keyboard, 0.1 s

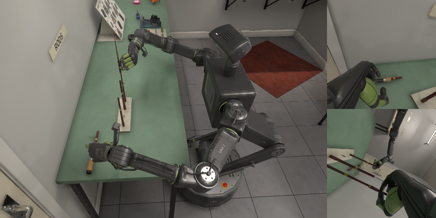R -218 683 921, -83 30 -46, 49 0 -87, 0, tips 18 36 106, 19 53 108, 7 44 68, -10 42 60, -22 41 54. L -253 807 552, -6 72 70, 100 0 9, 19, tips 17 -23 107, 17 -70 107, 6 -43 74, -10 -40 66, -21 -39 60. Base. Camera 1741, 0 73 68, 100 -1 0

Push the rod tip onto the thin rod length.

R> f1
